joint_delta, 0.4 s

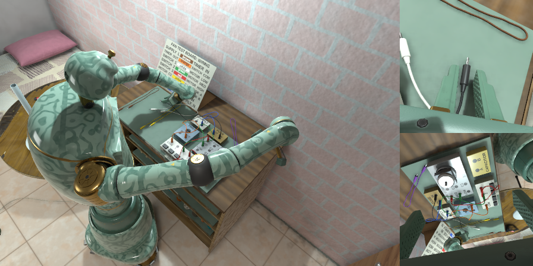R joints 112 17 -108 35 -90 124 39, 594 -181 1177, -18 34 -92, -89 -46 0, 110. L joints 61 46 -84 62 113 -141 33, 381 502 847, -58 50 -64, 65 76 0, 20. Torso joints 370. Base. Camera 207 -653 1948, 22 60 -77, 96 -26 7

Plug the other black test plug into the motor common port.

R500501500502500499501500 L479496512487461535468500 B500500500
